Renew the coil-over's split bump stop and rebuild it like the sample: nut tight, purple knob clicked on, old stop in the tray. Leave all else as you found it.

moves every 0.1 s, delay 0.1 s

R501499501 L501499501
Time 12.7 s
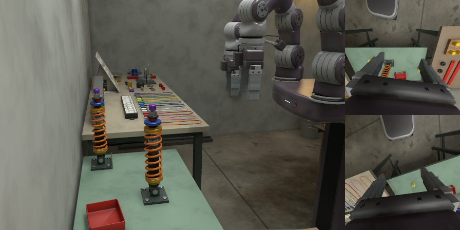C516 R558565552499600499503499400094e601464584 L554551470500600500504500400094e609460497

R501497501 L501496501
R501490501e500491500 L501490501e500491500
R501482501e500482500 L501482501e500482500
R501476501e500477500 L501476501e500478500
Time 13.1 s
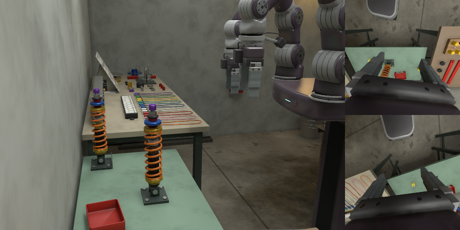C516 R558562552499600499503499400094e602463584 L554548470500600501504501400094e609459498

R501474501e502478501 L502474501e502478501
R501476501e502479501 L501475501e501478501
R502478501e500479500 L501477501e500479500
R501478501e500478500 L501478501e500479500
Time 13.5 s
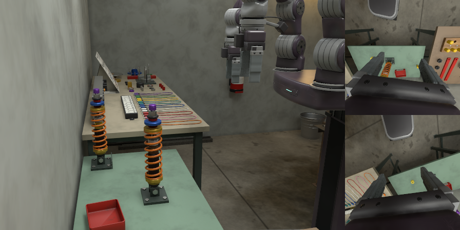C516 R558551552500600500503500400094e602453584 L554538470500600501504501400094e610449498

R501481501e498479499 L501481501e499479500
R501488501e497484498 L501488501e498484499
hold
hold
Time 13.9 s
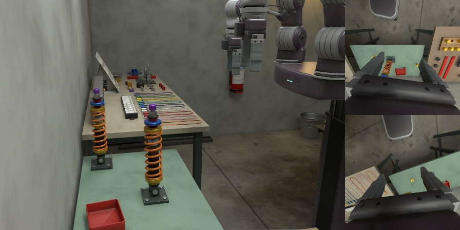C516 R558545552500600500503500400094e601445584 L554531470500600501504501400094e609440497

hold
hold
hold
B502501501
B510506505
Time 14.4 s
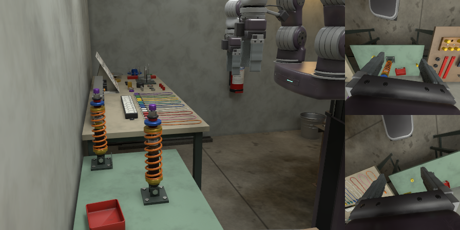C516 R558545552500600500503500400094e601444584 L554532470500600501504501400094e609440497

B521513511
B531520517
B540525522
B548530526
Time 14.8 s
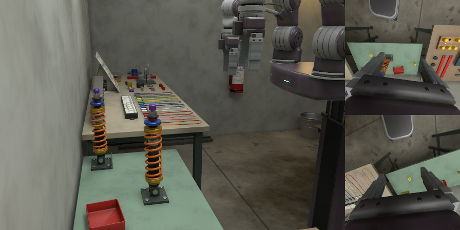C516 R551545546499600499506499400094e593444577 L550531464499600500507500400094e603440491

B552533528
B553534528
B551532528
B548530526
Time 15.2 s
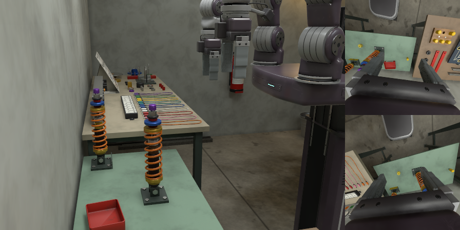C516 R530545522500600499514500401094e570444558 L535532440500600501515501401094e587440473

B542526523
B533521518
B522514512
B511507506
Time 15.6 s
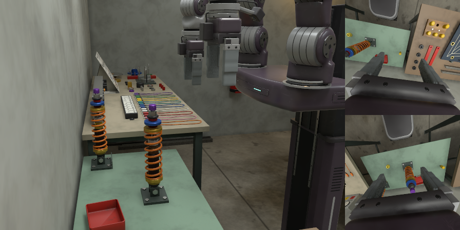C516 R515545502500600500521500402094e553444541 L526532420500600501521501402094e576440458

hold
hold
hold
hold
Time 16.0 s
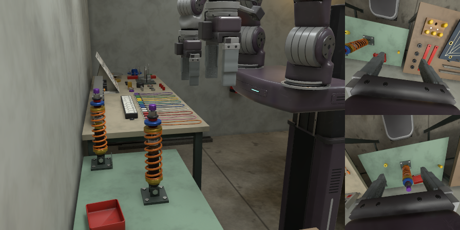C516 R514545500499600499522499402094e551444539 L526531418500600500522500403094e575440455

hold
hold
R501499501
hold
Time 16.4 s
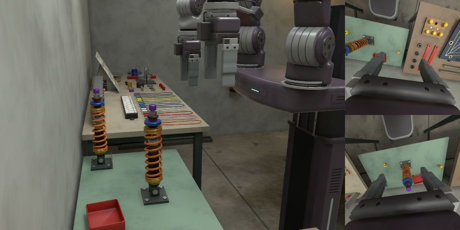C516 R513545499500600500522500402094e550444538 L525532418500600501522501403094e574440455

hold
R497501500500504500476 L501499501500520500500
R492502499500508500500 L500499501500540500500
R487503498500512500500 L500499501500548500500
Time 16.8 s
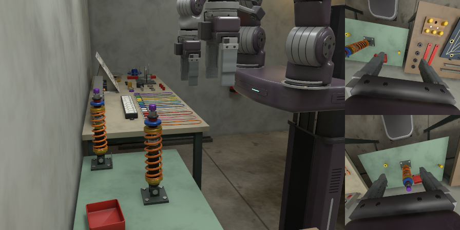C516 R513545499500600499520500402073e550445538 L525531418500600501511501401094e574440455

R483504497500515500500 L501499501500548500500
R482505497500517500500 L501499501500548500500
R482506497500518501500 L501499501500548500500
R481506496500517501500 L501499501500548500500
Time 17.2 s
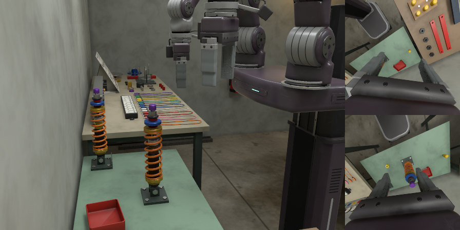C516 R506547497500600500499500400070e545447535 L525532418500600501443501417094e574440455

R481505496500517501500 L501499501500548501500
R481504497500517500500 L501499501500549501500
R482505497500517500500 L501499502500548500500
R481505497500517501500 L501499502500548500500
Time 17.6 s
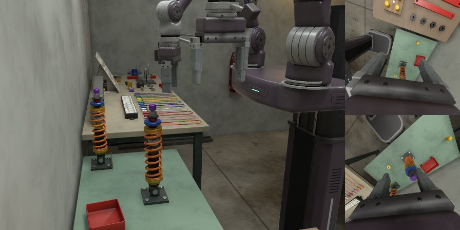C516 R497550496500600500473500404070e538452532 L525532418500600501403500476094e574440455

R481505497500517501500 L501499501500548500500
R482505497499514501500 L501498501500548500500
R484504497499510501500 L501499501500545500500
R489503498 L501499501500528501500
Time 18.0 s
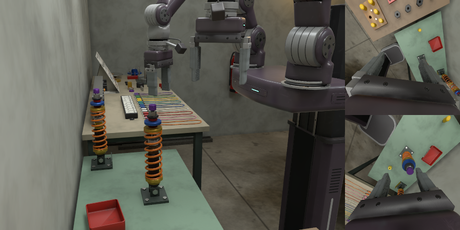C516 R489552494500600500451500413070e533456530 L525532418500600501411500546094e574440455

R494502499 L501499501500510501500
R498500500500500500500
R500499501
hold
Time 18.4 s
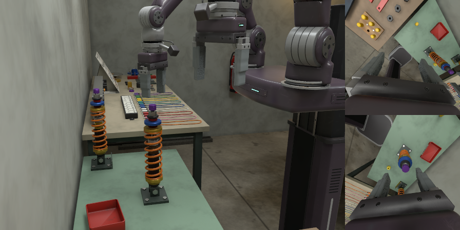C516 R485553493500600500447500415070e530458529 L525532418500600501425499567094e574440455

hold
hold
L501499502
R502498502 L502498503
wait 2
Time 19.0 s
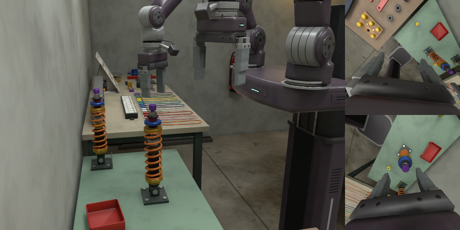C516 R485553493500600500447500415070e530458529 L525531418500600501425499566094e574440455

hold
hold
R500504499500500500476
R499510498
R498516497
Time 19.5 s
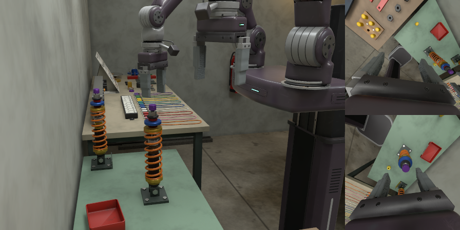C516 R485554493500600500447500415058e530459528 L525531418500600501425499566094e574440455

R498518496
R499518497
R500515499
R501510501
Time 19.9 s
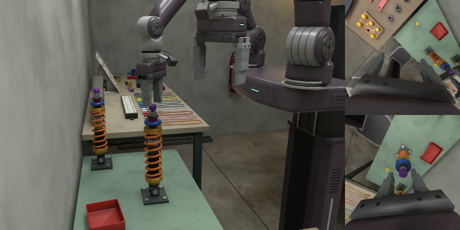C516 R484562491501600500447501415046e527463526 L525531418500600501425499566094e574440455

R501505502
R501502502
hold
hold
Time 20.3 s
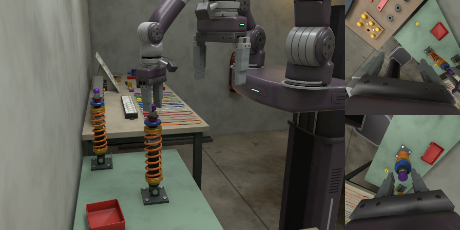C516 R484565491500600500447500415046e526465525 L525531418500600501425499566094e574440455

R501499501500500501460
R501499501500500501460
R501499501500500500472
hold
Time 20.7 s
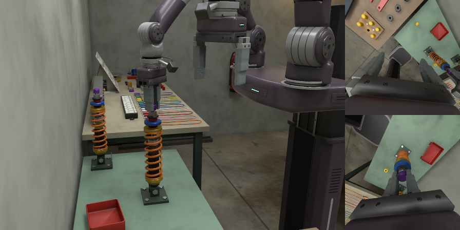C516 R484565491499600500447500415023e526465525 L525531418500600501425499566094e574440455

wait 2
R501498502
R501496502
R501492502
R501489502
R501486502
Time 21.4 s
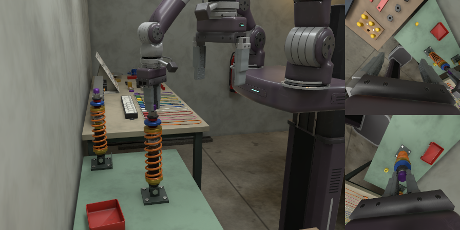C516 R484565491500600500447500415023e526465525 L525532418500600501425499566094e575440455

R501485502
hold
R500499500
hold
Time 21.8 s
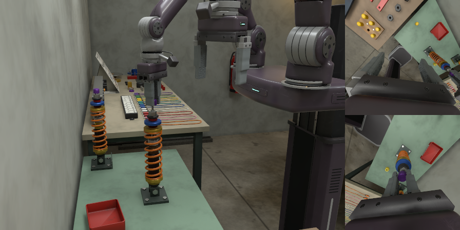C516 R484561491500600500447500415023e527463526 L526531418499600501425499566094e575440455

hold
R501495501
R501491503
R500488507
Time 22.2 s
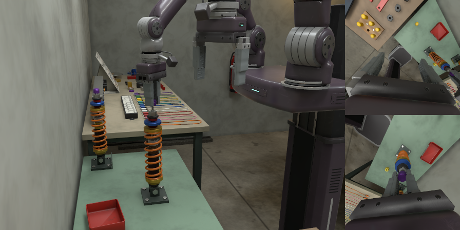C516 R484561491500600500447500415023e527463526 L525531418500600501425499566094e574440455

R498487514 L500499502500500500460
R496490527 L497501507500501500460
R494494538 L493504514499502500460
R492499544 L488507523499503500486
